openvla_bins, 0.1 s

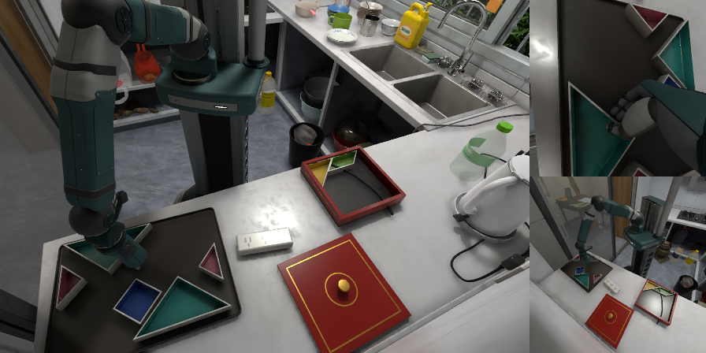R -372 209 721, -59 31 75, 69 68 26, 16, tips 15 31 124, 21 62 125, 4 62 125. Base. Camera 1494, 5 -65 -76

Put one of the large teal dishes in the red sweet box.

128 128 128 128 128 128 24 128 130 128 128 126 128 128 126 128 128 128 128
